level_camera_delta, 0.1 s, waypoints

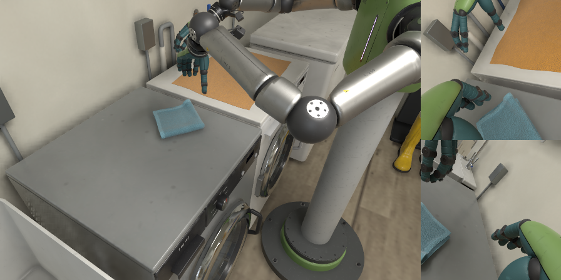R -59 447 1039, -29 94 -15, -78 -33 -53, 96, tips 15 -12 123, 21 106 124, 4 106 125, -13 107 122, -28 102 103. L -32 438 802, 0 100 0, 33 0 -94, 96, tips 15 12 123, 21 -104 125, 4 -106 126, -13 -107 122, -28 -104 102. Camera 634, 1 65 76, 100 -1 0

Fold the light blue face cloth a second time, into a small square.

done
